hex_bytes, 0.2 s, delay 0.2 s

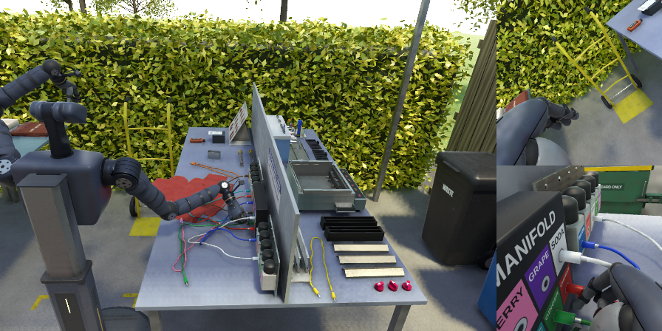R 40 1019 1372, 63 78 1, 2 0 -100, 5, tips 10 36 122, 17 67 126, 7 45 63, -10 43 56, -22 42 51. L -865 492 1602, 0 100 0, 6 0 -100, 96, tips 15 12 123, 21 -106 124, 4 -106 125, -13 -107 122, -28 -104 102. Base. Camera 1081, 2 45 89, 100 -4 0

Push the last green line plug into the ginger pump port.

7FA7DF6277F480B822EA281C7C08147F47F47F38007E784F8077FA8308077E683F800800800800800800000800800800800800800800800800800800800800800800800800800
